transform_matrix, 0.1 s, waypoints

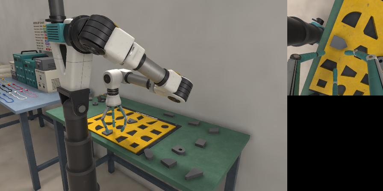R 222 14 52, 0 0 -100, 100 -2 0, 71, tips 0 -43 199, 36 21 200, -36 21 200. Base. Camera -358 -816 572, 66 68 -31, 72 -69 0
matrix: 0.017 1.000 0.002 0.222 1.000 -0.017 0.001 0.014 0.001 0.002 -1.000 0.052; gripper: 0.071; thumb: 0.000 -0.043 0.199; index: 0.036 0.021 0.200; middle: -0.036 0.021 0.200
base: 0.000 0.000 0.000

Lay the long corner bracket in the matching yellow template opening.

matrix: 0.316 0.949 -0.007 0.237 0.949 -0.316 0.002 -0.116 -0.001 -0.007 -1.000 0.052; gripper: 0.072; index: 0.036 0.021 0.199; middle: -0.037 0.022 0.200
